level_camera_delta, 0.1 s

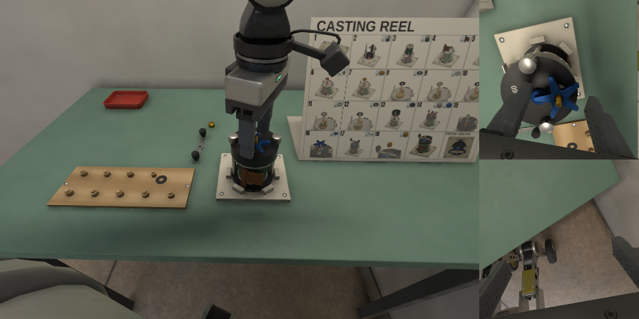R 465 128 121, 0 100 0, 93 0 -37, 110. L 27 216 264, 0 100 0, -44 0 -90, 58. Base. Head 22 45. Camera 1203, 0 71 70, 100 0 0

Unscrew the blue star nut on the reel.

R500500500 L500500501500494500500 B500500500
